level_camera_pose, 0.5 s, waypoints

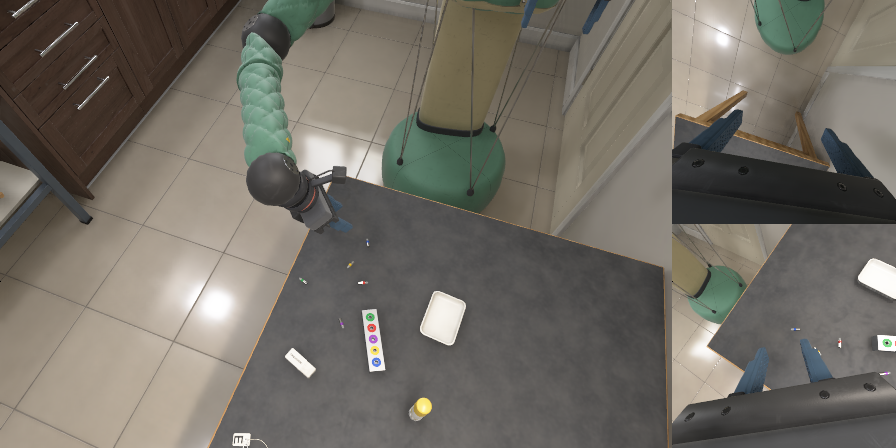R 2 743 467, 54 83 17, 36 -4 -93, 45. L 442 539 798, 0 100 0, 98 0 -19, 110. Camera 1627, -1 86 52, 100 1 0
R501686367554583517536496407045 L610635449500600500598500481110

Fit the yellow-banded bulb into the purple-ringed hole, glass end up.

R504695350544570556579500438045 L611635449500600500598500481110
